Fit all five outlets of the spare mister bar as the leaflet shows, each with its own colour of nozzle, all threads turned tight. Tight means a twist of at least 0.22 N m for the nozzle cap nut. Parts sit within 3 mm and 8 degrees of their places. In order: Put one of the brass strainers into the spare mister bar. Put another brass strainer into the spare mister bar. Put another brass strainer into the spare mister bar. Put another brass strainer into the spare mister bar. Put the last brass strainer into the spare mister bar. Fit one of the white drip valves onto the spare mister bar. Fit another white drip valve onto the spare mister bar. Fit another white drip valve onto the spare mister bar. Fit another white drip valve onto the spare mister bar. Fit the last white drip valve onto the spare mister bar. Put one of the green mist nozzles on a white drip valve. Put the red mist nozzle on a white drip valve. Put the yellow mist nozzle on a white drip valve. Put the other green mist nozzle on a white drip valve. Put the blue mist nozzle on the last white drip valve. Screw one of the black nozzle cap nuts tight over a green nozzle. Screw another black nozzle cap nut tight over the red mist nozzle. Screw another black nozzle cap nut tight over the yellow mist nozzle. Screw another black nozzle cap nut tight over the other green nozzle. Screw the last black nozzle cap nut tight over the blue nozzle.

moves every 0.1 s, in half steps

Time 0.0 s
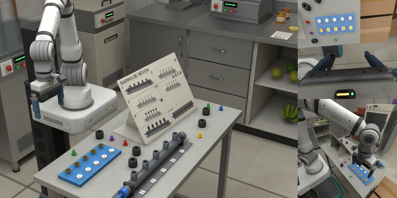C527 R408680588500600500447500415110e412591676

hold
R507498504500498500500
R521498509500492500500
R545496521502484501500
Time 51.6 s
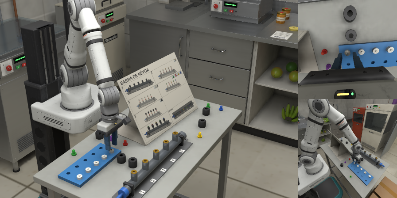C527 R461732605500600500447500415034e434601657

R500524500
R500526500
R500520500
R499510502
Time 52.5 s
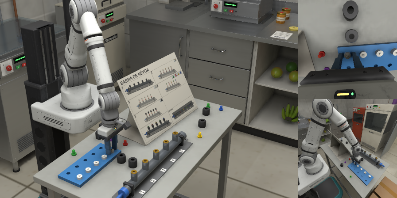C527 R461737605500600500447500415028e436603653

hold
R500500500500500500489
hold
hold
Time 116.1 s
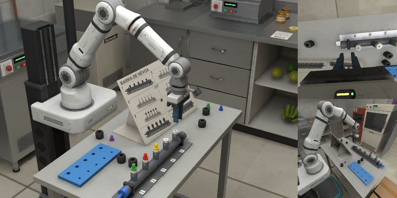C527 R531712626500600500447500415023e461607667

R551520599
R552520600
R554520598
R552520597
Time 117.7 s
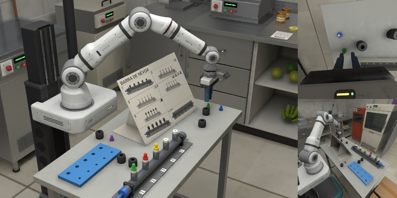C527 R573731704500600500447500415023e491626701

R509522520
R502514504
R500508500
hold
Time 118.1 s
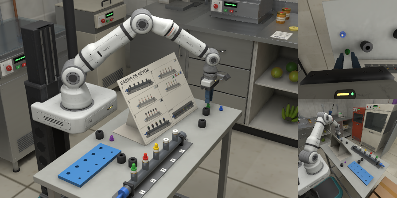C527 R574734706500600500447500415023e492629702

hold
hold
R500512500
R500526500
R499530502
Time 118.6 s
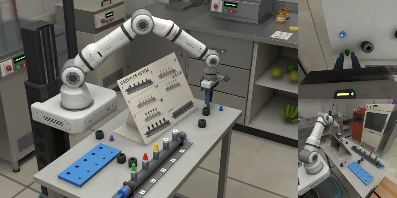C527 R574736706500600500447500415023e493630702

R499522502
hold
R500502500
R501500498500500500494
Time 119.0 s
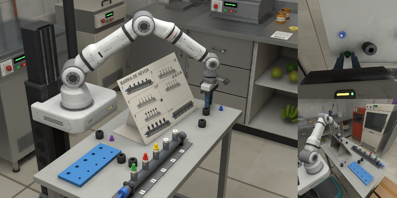C527 R574739706500600500447500415023e494631702

hold
R500502500
hold
R499500502500500500492
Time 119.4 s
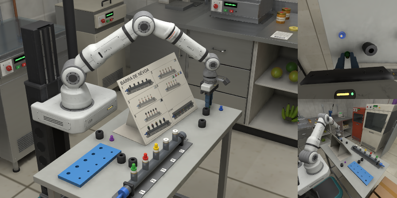C527 R574739706500600500447500415017e494631702

hold
R500498500500500500496
hold
hold
R498500499
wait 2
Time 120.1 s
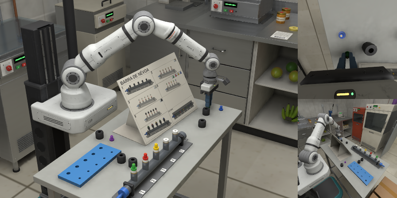C527 R574739706500600500447500415011e494631702

hold
R500486500
R498470499
R495442493
R491422482
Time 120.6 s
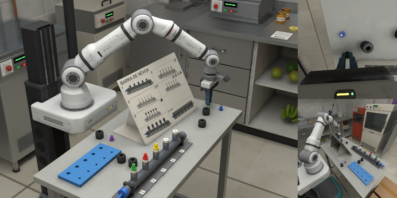C527 R574733705500600500447500415011e492628702

R479418459
R468428438
R458450419
R453472409
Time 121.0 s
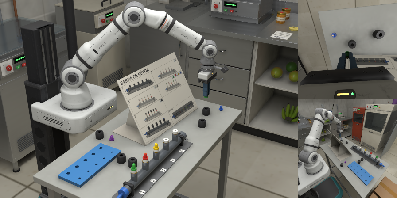C527 R568719694500600501447501415011e483618696

R449486404
R449488401
R449490401
R451490403
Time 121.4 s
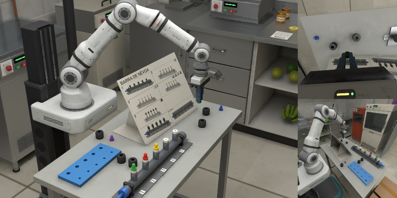C527 R557716673500600501447501415011e476612687

R449492404
R448490403
R448490403
R451490403
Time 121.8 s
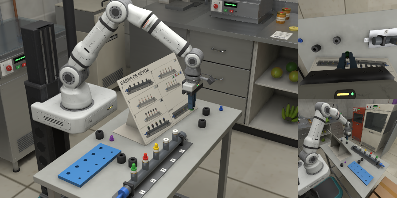C527 R546714653500600501447501415011e469609679

R451492403
R451490403
R448490403
R449490404
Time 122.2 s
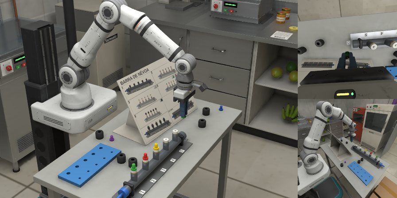C527 R536712632500600501447501415011e464607671

R451492403
R451492403
R448492403
R451490405
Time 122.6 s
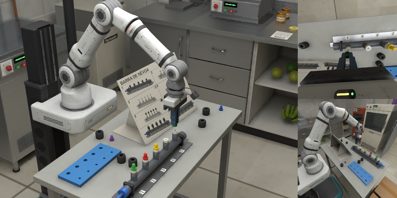C527 R525710612500600501447500415011e459608662

R456496415
R465504430
R477512455
R488518480
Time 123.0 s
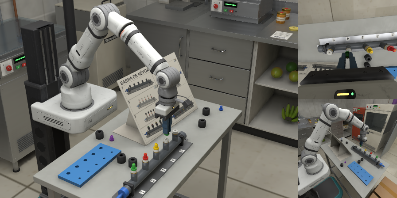C527 R517711597500600501447500415011e457610655

R497514495
R500506500
hold
hold
hold
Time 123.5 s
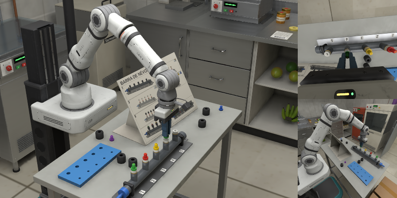C527 R517713597500600500447500415011e457611655

hold
R500504500
R500508500
R499510502
R499510502
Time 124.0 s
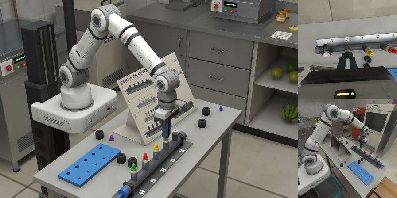C527 R517714597500600500447500415011e458611654

R500510500
R500508500
hold
hold
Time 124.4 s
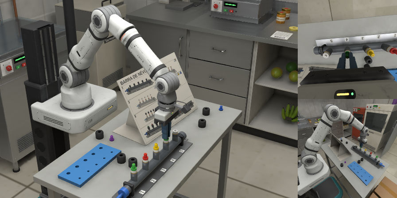C527 R517716597500600500447500415011e458612654

R500500500500500500512
hold
hold
hold
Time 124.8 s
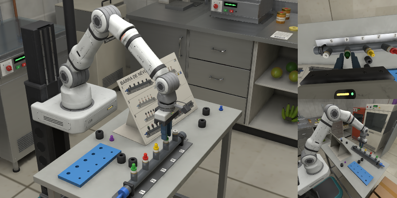C527 R517716597500600500447500415023e458612654

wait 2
R500486500
R502470501
R508454512
R519450531
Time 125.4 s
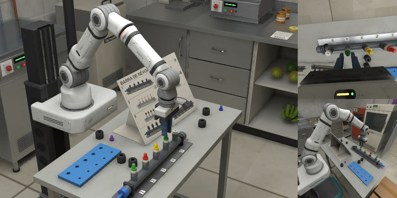C527 R517711598500600500447500415023e457610656

R538464555
R553488577
R561508586
R561518589
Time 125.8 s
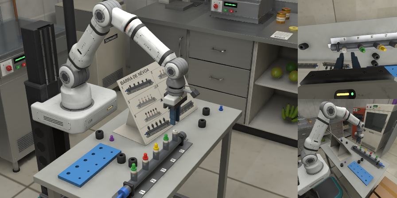C527 R528707612500600500447500415023e460608663

R560522588
R561522589
R561522589
R561524589
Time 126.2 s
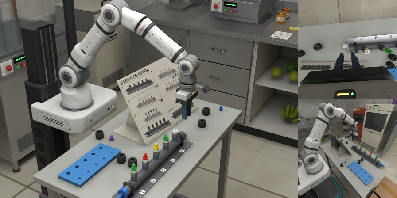C527 R539711628500600500447500415023e467610669

R560522588
R561522589
R561522589
R561522589
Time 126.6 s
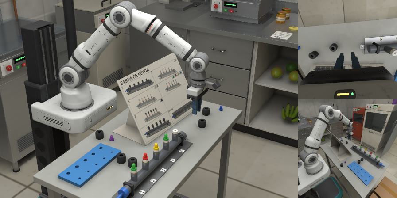C527 R553716649500600500447500415023e475614676

R560522588
R560522588
R561522589
R561522589
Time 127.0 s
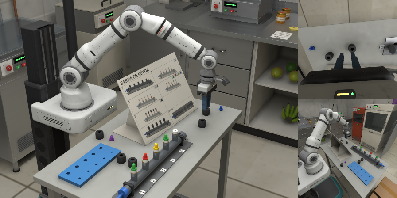C527 R566721668500600500447500415023e484621684

R561524589
R560524588
R560522588
R560522585
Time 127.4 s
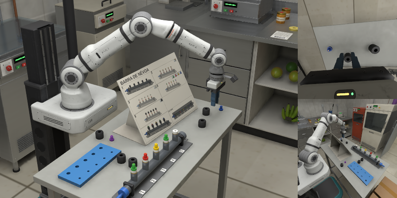C527 R579726686499600500447500415023e493630692

R553524577
R543528561
R526526537
R512522517
